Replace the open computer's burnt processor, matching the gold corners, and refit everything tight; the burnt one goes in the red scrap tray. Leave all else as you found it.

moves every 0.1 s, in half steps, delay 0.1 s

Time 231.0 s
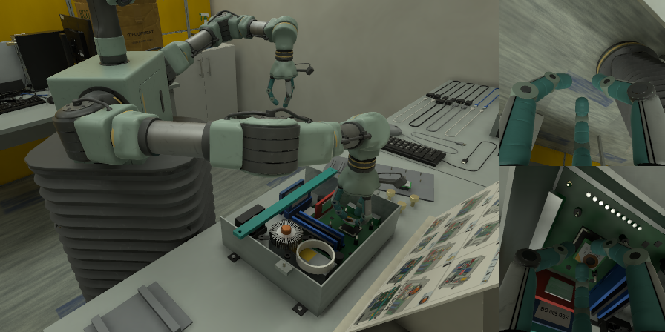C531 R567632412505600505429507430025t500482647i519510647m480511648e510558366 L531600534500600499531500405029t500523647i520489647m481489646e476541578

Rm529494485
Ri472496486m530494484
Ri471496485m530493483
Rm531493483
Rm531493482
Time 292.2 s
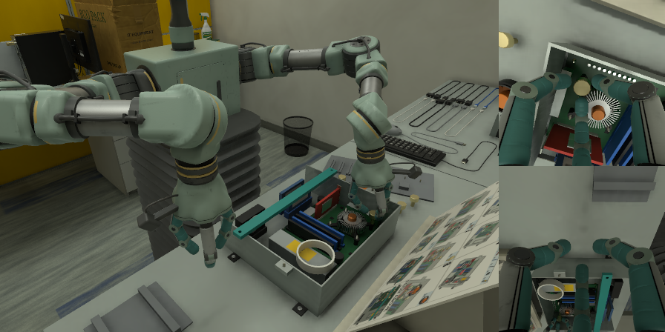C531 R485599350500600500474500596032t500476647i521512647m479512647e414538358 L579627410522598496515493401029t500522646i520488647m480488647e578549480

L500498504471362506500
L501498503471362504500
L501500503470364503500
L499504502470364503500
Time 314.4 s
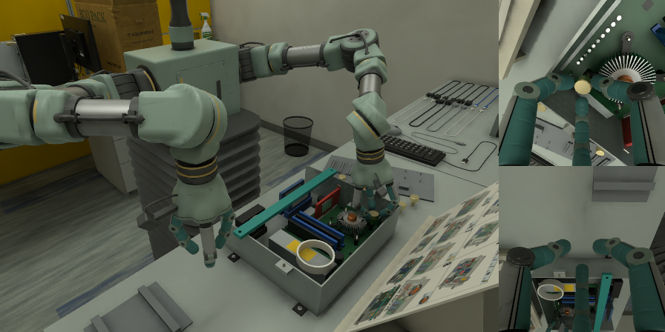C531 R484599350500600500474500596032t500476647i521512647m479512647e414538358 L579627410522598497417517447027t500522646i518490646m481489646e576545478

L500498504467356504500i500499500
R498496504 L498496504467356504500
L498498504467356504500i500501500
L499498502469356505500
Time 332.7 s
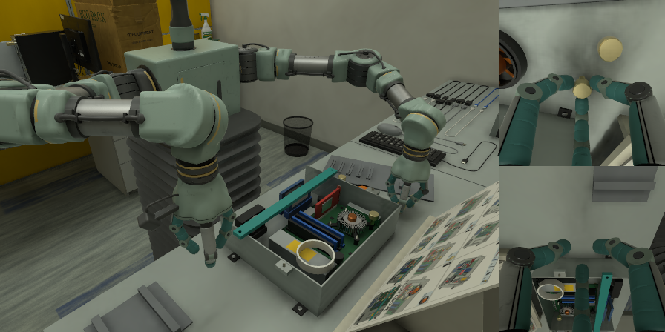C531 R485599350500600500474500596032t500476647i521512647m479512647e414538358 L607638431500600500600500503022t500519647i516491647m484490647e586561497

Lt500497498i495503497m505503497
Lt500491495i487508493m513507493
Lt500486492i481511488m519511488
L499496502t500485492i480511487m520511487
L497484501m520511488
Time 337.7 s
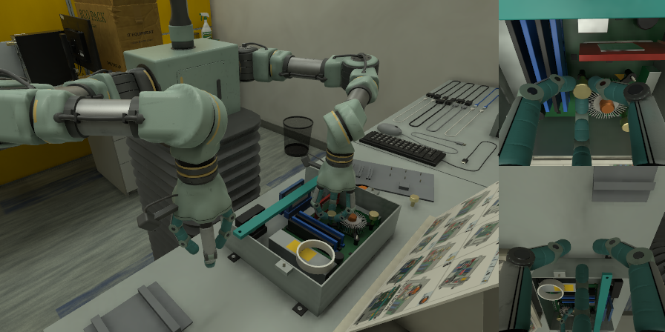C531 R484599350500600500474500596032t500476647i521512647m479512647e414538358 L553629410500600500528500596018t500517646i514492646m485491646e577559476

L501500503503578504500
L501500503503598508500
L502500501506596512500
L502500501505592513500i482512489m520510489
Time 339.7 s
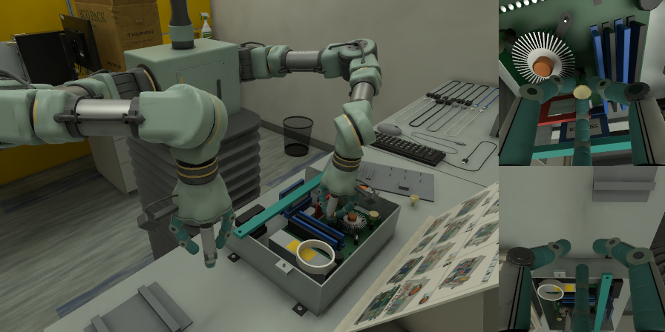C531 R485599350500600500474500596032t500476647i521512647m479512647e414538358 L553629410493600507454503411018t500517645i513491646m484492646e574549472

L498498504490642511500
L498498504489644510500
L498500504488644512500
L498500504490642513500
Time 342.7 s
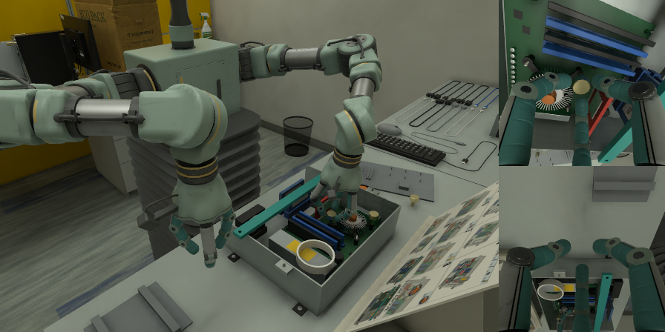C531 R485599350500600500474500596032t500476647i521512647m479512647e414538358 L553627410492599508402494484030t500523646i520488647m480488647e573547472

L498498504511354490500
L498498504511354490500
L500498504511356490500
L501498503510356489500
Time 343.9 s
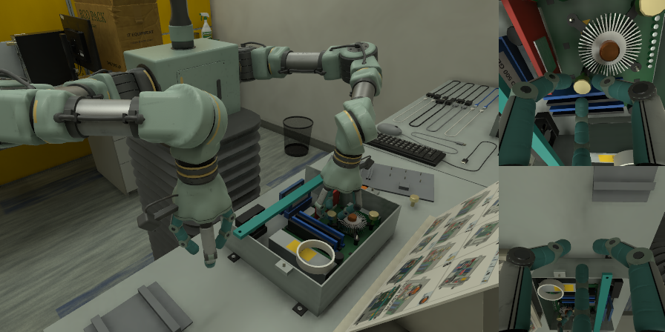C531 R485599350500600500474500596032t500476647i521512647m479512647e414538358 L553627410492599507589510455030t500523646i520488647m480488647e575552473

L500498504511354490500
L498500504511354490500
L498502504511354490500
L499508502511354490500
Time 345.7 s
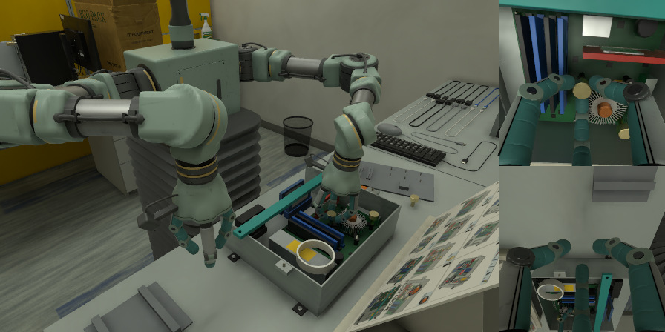C531 R485599350500600500474500596032t500476647i521512647m479512647e414538358 L553629410492599507519494598021t500519647i516491647m484491647e576558473

L501496503500508500500i480511488
L501496503496546503500i481511488
L501496503493588506500
L501496503489620508500t500486493
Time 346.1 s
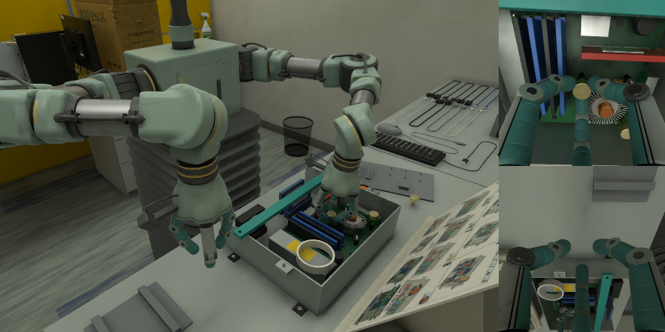C531 R485599350500600500474500596032t500476647i521512647m479512647e414538358 L553629410492599508527495596018t500517646i515491646m485492646e575558473

L501496503489634510500
L501496503489638510500
L499496502489638510500
L499496502489638510500
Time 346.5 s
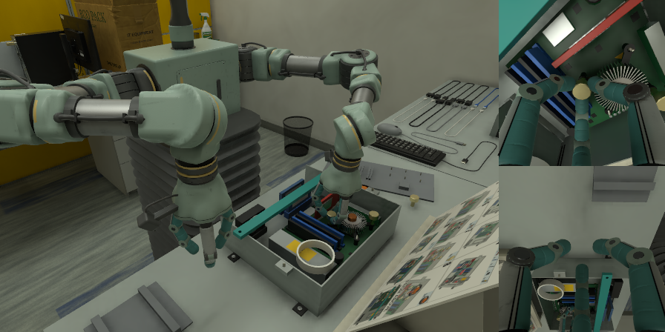C531 R484599350500600500474500596032t500476647i521512647m479512647e414538358 L553629410492599507585503552018t500517646i515491646m485491646e575556473

L499496502489638510500
L499496502489638510500
L499496502489638510500
L499496502490638511500
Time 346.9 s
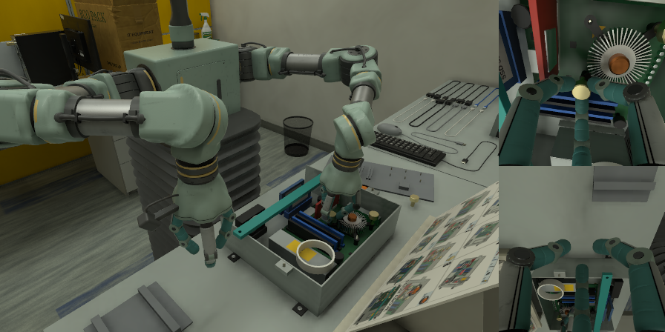C531 R485599350500600500473500596032t500476647i521512647m479512647e414538358 L553629410493599507596509473018t500516645i514491646m485491646e575553473

L498496504490638511500
L498496504490638511500t500488494i482513488m521511487
L498496504489638510500
L498496504489638510500
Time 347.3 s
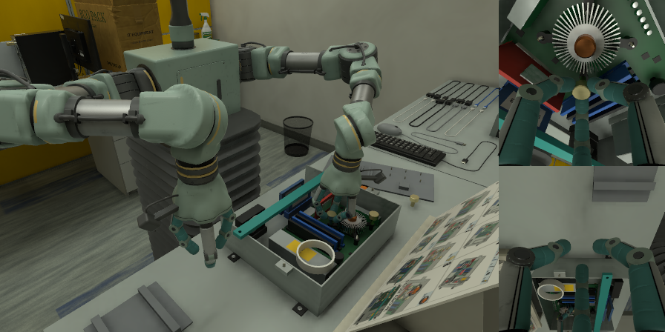C531 R485599350500600500474500596032t500476647i521512647m479512647e414538358 L553629410493599507545510411018t500516645i514491646m484491647e574551472

L498496504490636511500
L498496504490636511500
L498496504490638511500
L498494504490638511500i484513490m522510486
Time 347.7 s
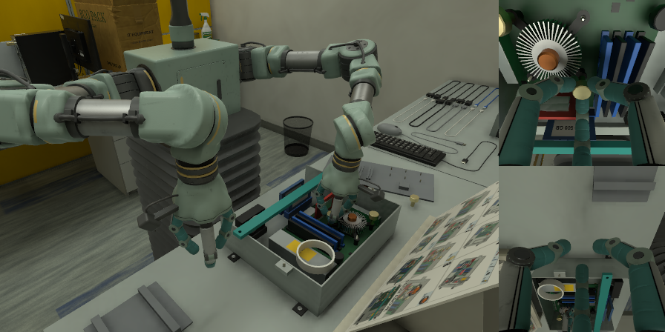C531 R485599350500600500474500596032t500476647i521512647m479512647e414538358 L553629410493600507465504406018t500517645i514491645m484492647e574549472

L498494504490638511500
L498494504490638511500
L498496504490638511500
L498496504490638511500
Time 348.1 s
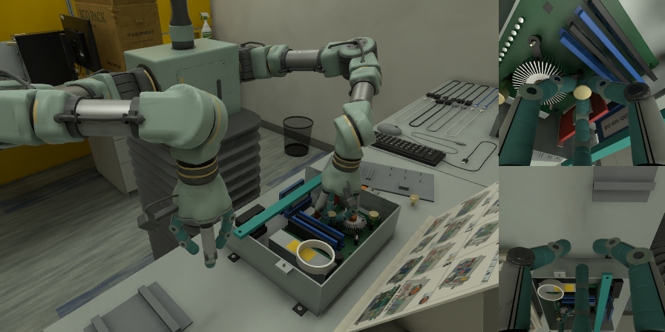C531 R485599350500600500474500596032t500476647i521512647m479512647e414538358 L553629410493599507408496462018t500517646i514492645m484492647e573548471

L500496504489638510500
L500496504489638510500
L500496504489638510500
L500494504491638509500
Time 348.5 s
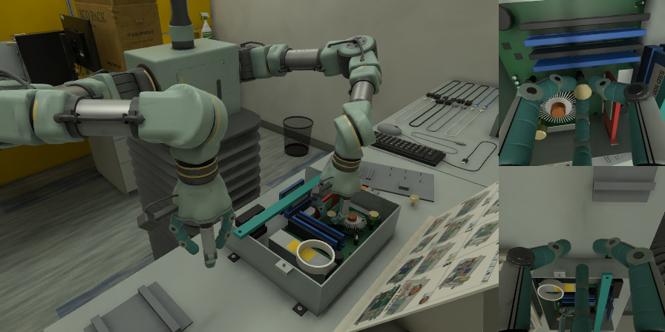C531 R485599350500600500474500596032t500476647i521512647m479512647e414538358 L553630410493600507410490542018t500518646i514492645m485492646e573547472

L498494504491630509500
L498496504495592506500
hold
L500494504499516502500
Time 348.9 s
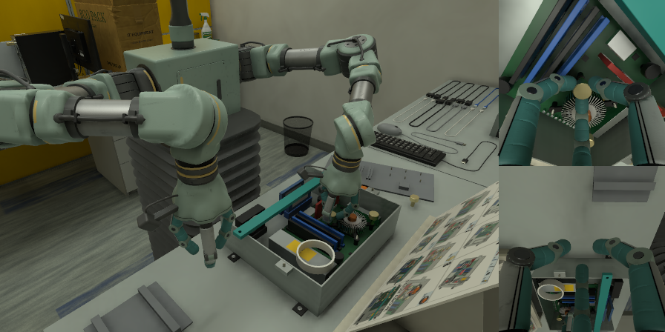C531 R485599350500600500474500596032t500476647i521512647m479512647e414538358 L553630410492599507463491592018t500518646i515492646m485492646e573547471

hold
hold
Lt500486493i482511489m519511488
Lt500489495i486508493m515508492
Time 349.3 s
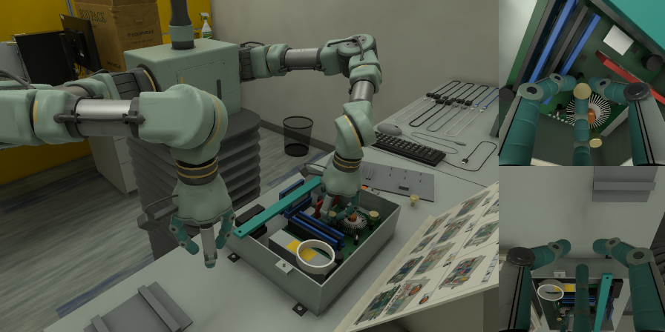C531 R485599350500600500474500596032t500476647i521512647m479512647e414538358 L553629410492599507470491595018t500518646i515492646m486491646e573547471

Lt500496499i495503498m505503498
Lt500501500i501500500m499500500
L498496504t500502500i502499500m498499500
Lt500503499i502499499m498499499
hold
Lt500501500i501500500
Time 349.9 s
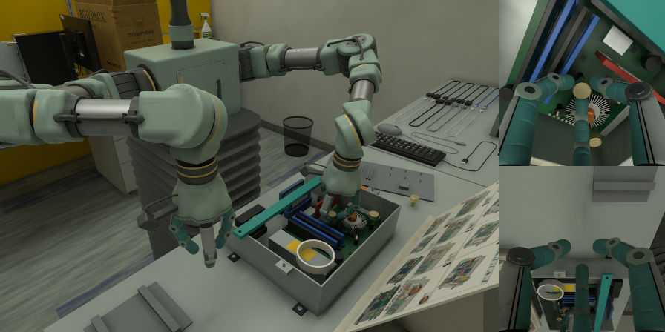C531 R484599350500600500474500596032t500476647i521512647m479512647e414538358 L553629410492599507469491595023t500520646i517491646m483490646e573546471

hold
L501498503500494500500
L501492503504456497500
L501488503506410492500t500501500i501499500m499499501
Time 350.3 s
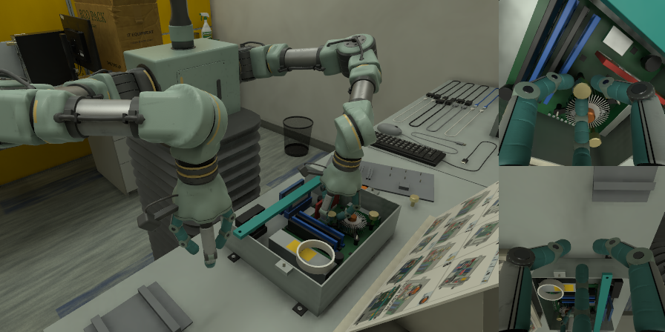C531 R485599350500600500474500596032t500476647i521512647m479512647e414538358 L553629410492599507467491594025t500521646i518491646m483490645e573547471

L498486504509378491500i501498500m498499501
L498488504510366489500
L500492504511364492500
L501494503511362492500
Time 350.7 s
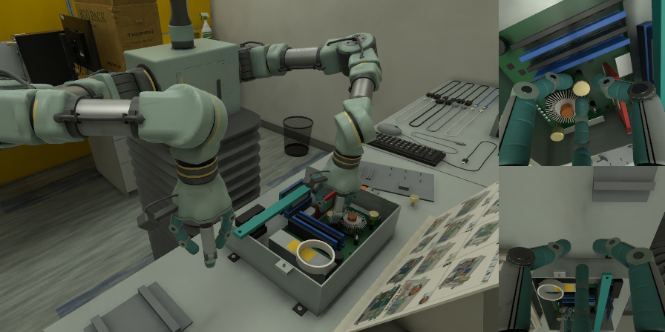C531 R484599350500600500474500596032t500476647i521512647m479512647e414538358 L553628410492599507420490559028t500522646i519489646m481489646e573546471

L501496503511362492500
L499498502511362490500t500501500
L498498504511362490500m499500500
L498498504510362489500
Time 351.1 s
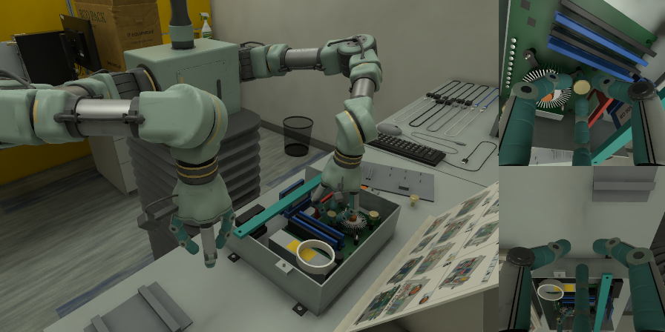C531 R485599350500600500474500596032t500476647i521512647m479512647e414538358 L553627410492599507405494471028t500522646i519489646m481489646e573547472

L498498504510362489500
L500498504510362489500
L501498503511362490500
L501498503511364492500
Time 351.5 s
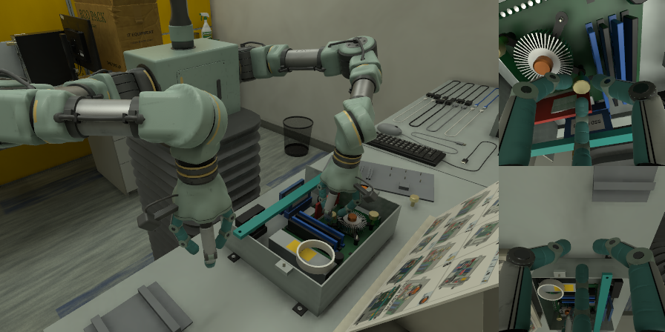C531 R485599350500600500474500596032t500476647i521512647m479512647e414538358 L553627410492599507456503410029t500523646i519489646m480489646e573548472

L499498502511362492500
L498498504510362489500
L498496504511362490500
L498496504511362490500
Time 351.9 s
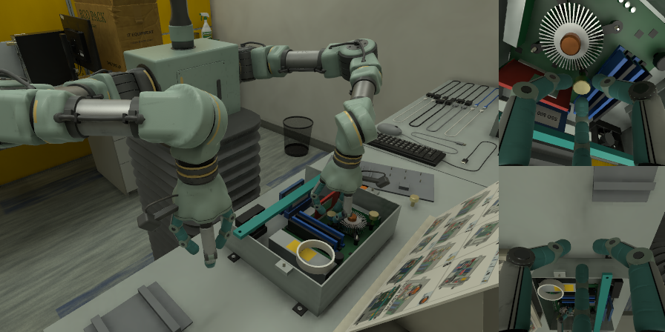C531 R485599350500600500474500596032t500476647i521512647m479512647e414538358 L553627410492599507536509407029t500523646i519489646m480489646e574549472

L501498503511362492500
L501498503510362489500
L501498503510362489500
L498498504511364490500
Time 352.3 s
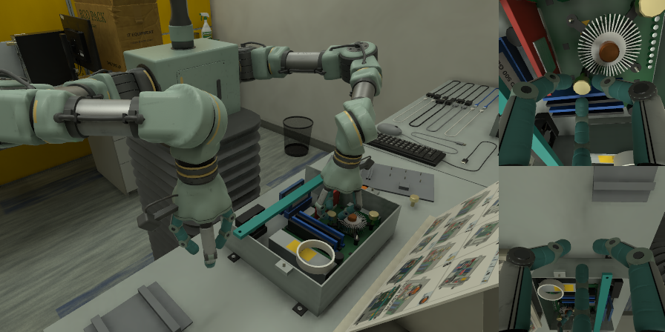C531 R485599350500600500474500596032t500476647i521512647m479512647e414538358 L553627410492599507593510464029t500523646i519489646m480489646e574551473

L498498504511362492500
L499498502511362492500
L501500503511362490500
L501502503511362490500e499514497
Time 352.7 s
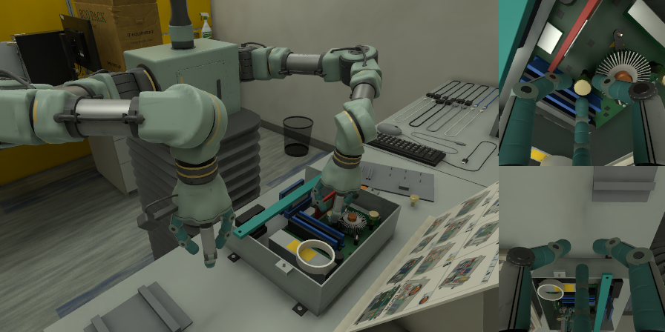C531 R484599350500600500474500596032t500476647i521512647m479512647e414538358 L553627410492599507594505535029t500523646i519489646m480489646e575553473

L500506504511362490500
L498510504509370491500
L498508504505408494500
hold
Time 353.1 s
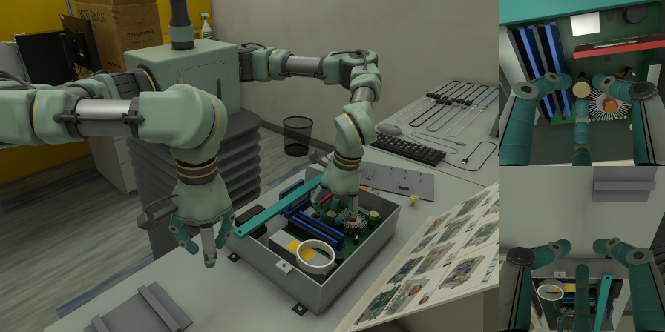C531 R484599350500600500474500596032t500476647i521512647m479512647e414538358 L553629410492599507531496595029t500523646i519489646m480489646e575556473

L501498503501484498500
hold
hold
Lt500497500i497502500m503502500
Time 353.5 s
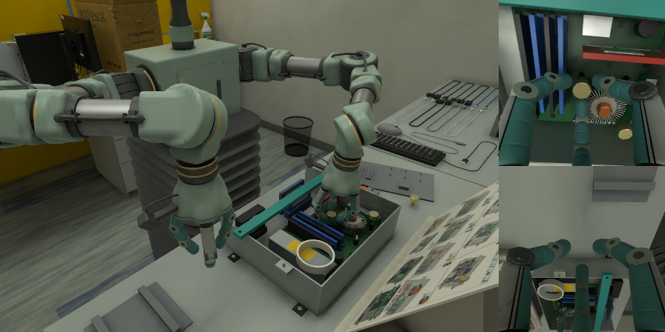C531 R485599350500600500474500596032t500476647i521512647m479512647e414538358 L553629410492599507519495598029t500523646i519489646m480489646e575557473

Lt500496500i496502500m504502500
Li496502500
Lt500496500i496502500m504502500
Lt500496500i501500500m504502500
Lt500499500i498501499m501501499
Lt500494497i491505495m508505495
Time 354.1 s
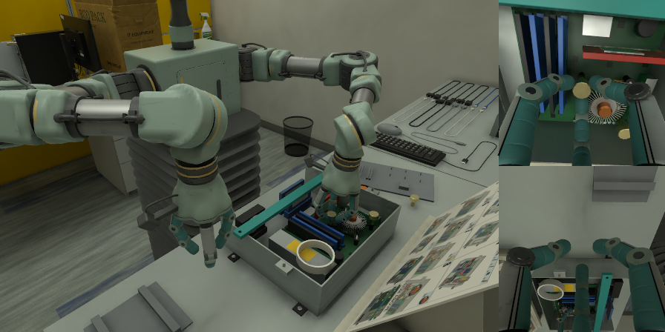C531 R484599350500600500474500596032t500476647i521512647m479512647e414538358 L553629410492599507519495598022t500519646i516490647m484491647e575557473

Lt500490495i484509492m514508492
L499498502499508502500t500490495i485509492
L498498504496546503500
L498498504493590506500
L498496504489620508500
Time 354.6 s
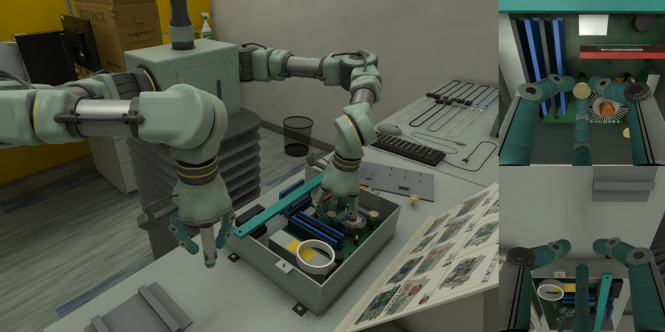C531 R485599350500600500474500596032t500476647i521512647m479512647e414538358 L553629410492599507533496594019t500517646i515491646m485492646e575557473

L499496502489632510500
L501498503489636510500
L499498502489638510500
L499496502489638508500
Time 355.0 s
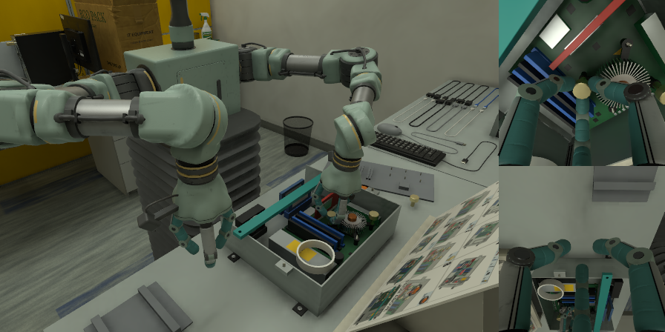C531 R485599350500600500474500596032t500476647i521512647m479512647e414538358 L553629410492599507590504544019t500517646i515491646m485492646e575555473

L499496502489638508500i487509493m514505493
L499496502489638510500
L498498504490638511500t500491496i486510492m516506492
L498498504490638511500
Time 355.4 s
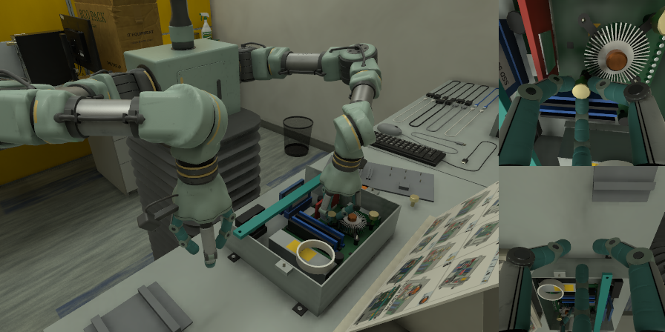C531 R485599350500600500474500596032t500476647i521512647m479512647e414538358 L553629410493599507593509464019t500517645i515490646m485491646e574552472

L498496504489638510500i486511492
L498496504489638510500
L500498504489638510500
L500498504490638511500
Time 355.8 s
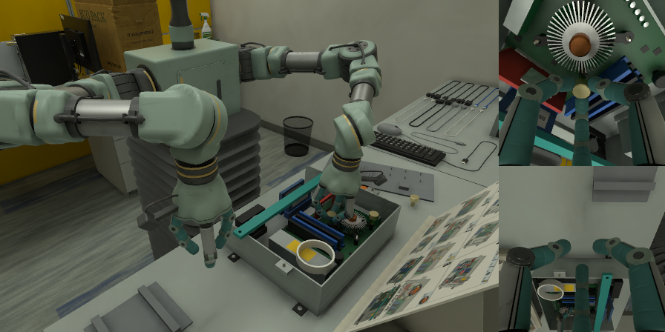C531 R485599350500600500474500596032t500476647i521512647m479512647e414538358 L553629410493599507536509407018t500517645i515491646m485491646e574550472

L500498504490638511500
L501498503490638511500
L499498502489638510500
L499498502489638510500t500489495i485511491m518508489
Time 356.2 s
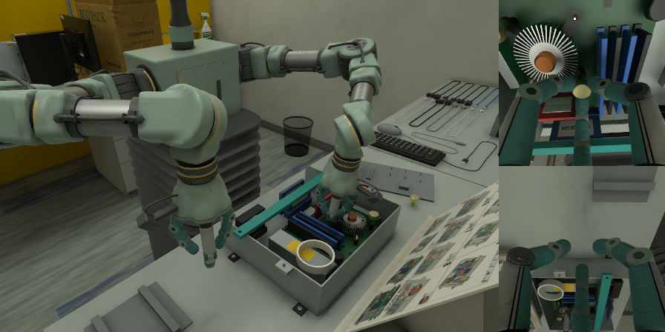C531 R484599350500600500474500596032t500476647i521512647m479512647e414538358 L553629410493599507456503410018t500517645i514491646m485491647e573549472

L498498504489638510500t500488494i483512490m521509488
L499498502490638511500t500487493i483513489m521509487
L499498502490638511500
L499498502490638511500
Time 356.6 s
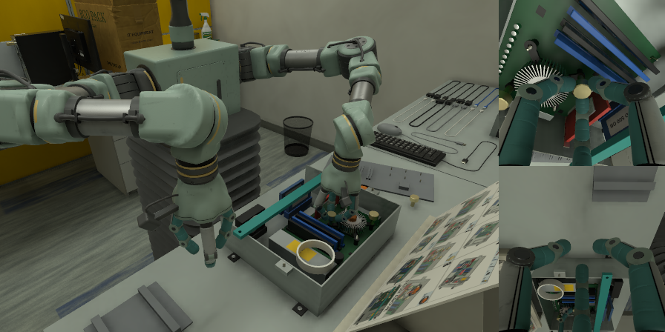C531 R485599350500600500473500596032t500476647i521512647m479512647e414538358 L553629410493599507404495471018t500517645i514491645m485492646e573548471

L498496504489638510500
L498496504489638510500
L498496504490638511500
L498496504490638511500
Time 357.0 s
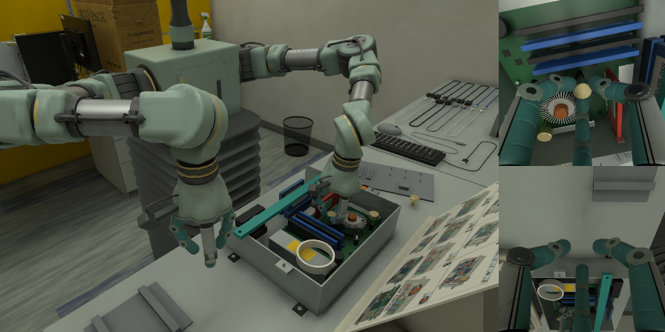C531 R485599350500600500473500596032t500476647i521512647m479512647e414538358 L553629410493600506414490551018t500518646i514492645m485492646e573547471

L498496504491630509500
L498496504492592507500
L498496504496548503500t500485493i483511490m520507489
L498496504499516502500
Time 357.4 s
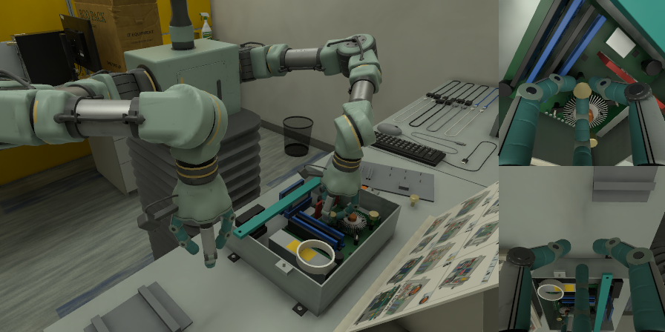C531 R485599350500600500474500596032t500476647i521512647m479512647e414538358 L553630410492599507466491594018t500518646i515492646m486492645e573546471

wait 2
Lt500489495i486509493m515506493
Lt500496499i495503498m505502498
Lt500501500i501500500m499500500
Lt500502500i502499500m498499500
Lt500503499i503499499m498498499
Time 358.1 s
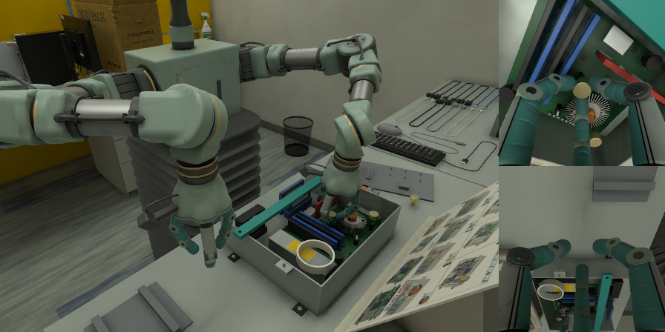C531 R485599350500600500474500596032t500476647i521512647m479512647e414538358 L553629410492599507469491595020t500519647i516491646m485492646e572546471

hold
hold
Li501499500
L501498503500492500500
